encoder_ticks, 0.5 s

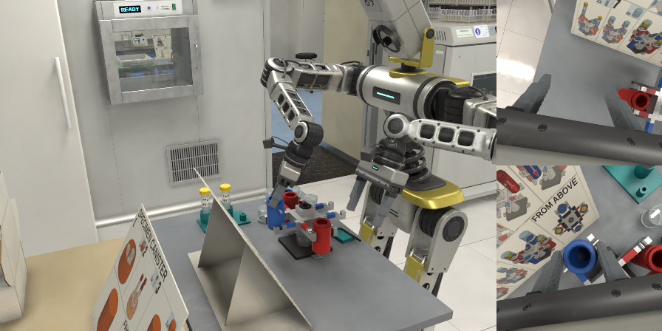R joints 101 4 -114 94 -103 80 124, 461 -7 177, 37 -23 -90, -52 -86 0, 50. L joints 83 77 -84 142 -114 81 69, 364 262 232, 42 2 -91, 6 -100 0, 80. Torso joints 474. Base. Camera 959 1025 722, -35 -86 -36, -92 39 -3
3194,2092,756,3116,874,2960,3454,50,2995,2929,1091,3660,747,2974,2835,80,474,0,0,2048

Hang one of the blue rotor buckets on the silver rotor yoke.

3132,2075,716,3086,820,2922,3477,40,2994,2929,1091,3660,747,2973,2834,80,474,0,0,2048
